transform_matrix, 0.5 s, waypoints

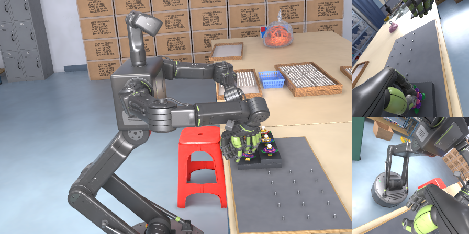R 402 -366 160, -1 -1 -100, -70 72 0, 24, tips 15 27 124, 21 66 125, 4 67 125, -13 67 122, -27 69 109. L 451 -127 74, -1 0 -100, -57 82 1, 1, tips 16 -40 123, 21 -51 124, 4 -61 126, -13 -51 122, -28 -54 109. Base. Camera 447 -1673 815, -16 92 -35, 99 14 -9
right matrix: -0.715 -0.699 -0.008 0.402 -0.699 0.715 -0.006 -0.366 0.010 0.002 -1.000 0.160; gripper: 0.024; thumb: 0.015 0.027 0.124; index: 0.021 0.066 0.125; middle: 0.004 0.067 0.125; ring: -0.013 0.067 0.122; little: -0.027 0.069 0.109
left matrix: -0.821 -0.570 -0.005 0.451 -0.570 0.821 0.003 -0.127 0.003 0.006 -1.000 0.074; gripper: 0.001; thumb: 0.016 -0.040 0.123; index: 0.021 -0.051 0.124; middle: 0.004 -0.061 0.126; ring: -0.013 -0.051 0.122; little: -0.028 -0.054 0.109
base: 0.000 0.000 0.000

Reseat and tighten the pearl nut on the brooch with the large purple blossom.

right matrix: -0.715 -0.699 -0.007 0.402 -0.699 0.715 -0.007 -0.366 0.010 0.000 -1.000 0.160; index: 0.022 0.067 0.125; middle: 0.004 0.066 0.125; ring: -0.013 0.066 0.122
left matrix: 0.043 -0.999 -0.005 0.452 -0.999 -0.043 0.006 -0.130 -0.006 0.005 -1.000 0.072; gripper: 0.000; thumb: 0.016 -0.043 0.122; index: 0.021 -0.051 0.123; middle: 0.004 -0.055 0.124
